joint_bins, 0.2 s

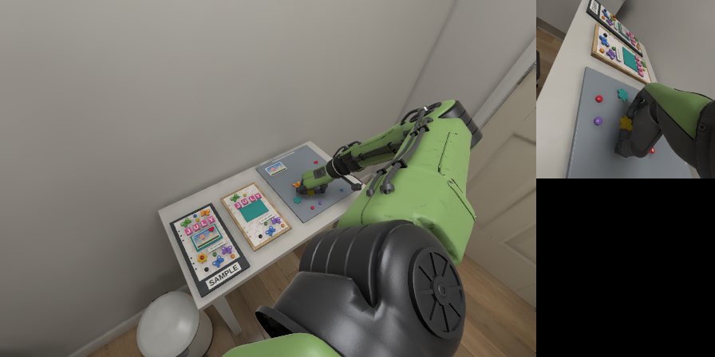R joints -56 86 74 33 45, 305 -563 -2, 14 -14 -98, 74 68 1, 14, tips 17 26 106, 18 65 107, 6 44 74, -10 40 65. Torso joints 715. Base. Head -51 48. Camera 100 -61 660, 42 -52 -75, -78 -63 0

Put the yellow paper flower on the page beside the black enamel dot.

128 128 128 128 128 25 129 129 128 129 127 128 128 128 127 128 128 126 128 128 128 128 128 128
